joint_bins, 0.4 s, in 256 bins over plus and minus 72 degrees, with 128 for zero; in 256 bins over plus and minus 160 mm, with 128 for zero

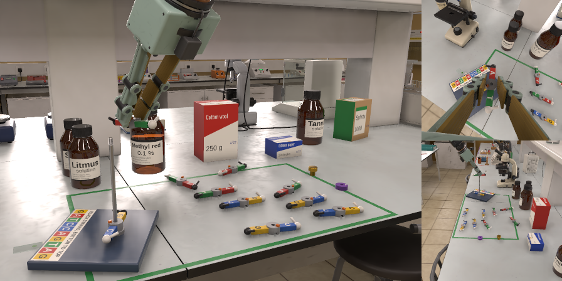R joints 16 40 91 -50 36 90, 913 -408 1168, 23 -54 -81, -92 -38 -1, 29. Torso joints 219. Base. Camera 1090 321 1296, -41 -88 -24, -91 42 1

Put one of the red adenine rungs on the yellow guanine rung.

123 138 109 132 149 139 0 128 128 128 128
